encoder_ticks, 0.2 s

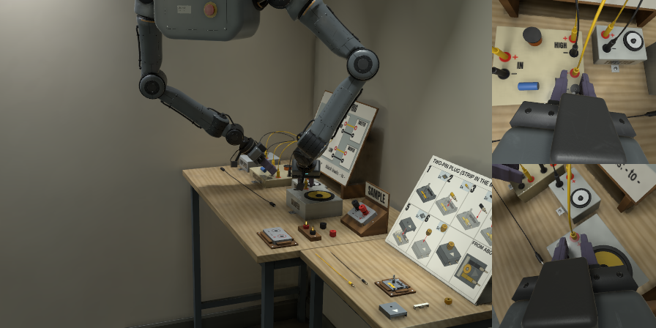R joints 11 53 -119 89 61 -17 57, 167 -287 911, 66 25 -71, 35 -94 0, 26. L joints 4 12 -61 69 -2 -16 12, 335 -81 886, 41 -58 -71, -81 -58 1, 26. Torso joints 728. Base. Camera -1812 -1038 1580, 86 43 -27, 45 -89 0
2175,2649,698,3061,2737,1853,2692,26,2097,2182,1350,2834,2025,1865,2189,26,728,0,0,2048

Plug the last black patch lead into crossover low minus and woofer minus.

2183,2675,668,3131,2750,1826,2640,26,2088,2262,1359,2949,1993,1795,2192,26,728,0,0,2048
